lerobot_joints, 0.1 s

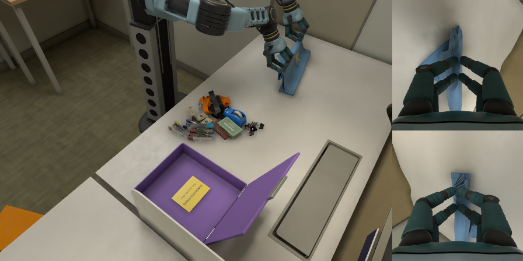R joints 94 19 -111 98 -123 67 92, 542 -32 851, 52 -2 -86, -86 3 -52, 0, tips 18 -10 128, 19 6 127, -19 7 127, -19 -8 128. L joints 101 54 -121 112 -124 53 72, 545 221 851, 51 -2 -86, 86 -2 51, 0, tips 19 10 129, 19 -6 127, -19 -7 128, -19 9 129. Torso joints 652. Base. Camera 660 -1019 1563, -30 57 -77, 89 46 0
{"right_j1.pos": 93.6, "right_j2.pos": 19.5, "right_j3.pos": -111.3, "right_j4.pos": 98.0, "right_j5.pos": -122.9, "right_j6.pos": 67.3, "right_j7.pos": 92.2, "right_grip.pos": 0, "right_thumb_x.pos": 18.2, "right_thumb_y.pos": -9.6, "right_thumb_z.pos": 127.9, "right_index_x.pos": 18.6, "right_index_y.pos": 6.0, "right_index_z.pos": 127.0, "right_middle_x.pos": -18.6, "right_middle_y.pos": 7.0, "right_middle_z.pos": 127.5, "right_ring_x.pos": -18.6, "right_ring_y.pos": -7.9, "right_ring_z.pos": 128.2, "left_j1.pos": 101.0, "left_j2.pos": 53.7, "left_j3.pos": -120.9, "left_j4.pos": 111.8, "left_j5.pos": -124.1, "left_j6.pos": 52.6, "left_j7.pos": 71.7, "left_grip.pos": 0, "left_thumb_x.pos": 18.8, "left_thumb_y.pos": 9.9, "left_thumb_z.pos": 128.6, "left_index_x.pos": 18.6, "left_index_y.pos": -6.5, "left_index_z.pos": 127.1, "left_middle_x.pos": -18.6, "left_middle_y.pos": -7.5, "left_middle_z.pos": 127.9, "left_ring_x.pos": -18.6, "left_ring_y.pos": 8.5, "left_ring_z.pos": 128.8, "t1.pos": 652.4, "forward.pos": 0.0, "left.pos": 0.0, "turn_left.pos": 0.0}

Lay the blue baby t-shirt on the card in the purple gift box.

{"right_j1.pos": 92.6, "right_j2.pos": 19.6, "right_j3.pos": -112.2, "right_j4.pos": 100.1, "right_j5.pos": -125.0, "right_j6.pos": 67.7, "right_j7.pos": 94.8, "right_grip.pos": 0, "right_thumb_x.pos": 18.4, "right_thumb_y.pos": 13.0, "right_thumb_z.pos": 114.4, "right_index_x.pos": 18.6, "right_index_y.pos": -25.0, "right_index_z.pos": 103.2, "right_middle_x.pos": -18.6, "right_middle_y.pos": -25.1, "right_middle_z.pos": 103.5, "right_ring_x.pos": -18.6, "right_ring_y.pos": 26.2, "right_ring_z.pos": 102.2, "left_j1.pos": 100.8, "left_j2.pos": 54.5, "left_j3.pos": -122.9, "left_j4.pos": 114.2, "left_j5.pos": -127.2, "left_j6.pos": 52.2, "left_j7.pos": 74.7, "left_grip.pos": 0, "left_thumb_x.pos": 18.7, "left_thumb_y.pos": -14.4, "left_thumb_z.pos": 114.3, "left_index_x.pos": 18.6, "left_index_y.pos": 25.6, "left_index_z.pos": 103.1, "left_middle_x.pos": -18.6, "left_middle_y.pos": 26.0, "left_middle_z.pos": 102.0, "left_ring_x.pos": -18.6, "left_ring_y.pos": -26.8, "left_ring_z.pos": 102.1, "t1.pos": 651.6, "forward.pos": 0.0, "left.pos": -0.2, "turn_left.pos": 0.0}
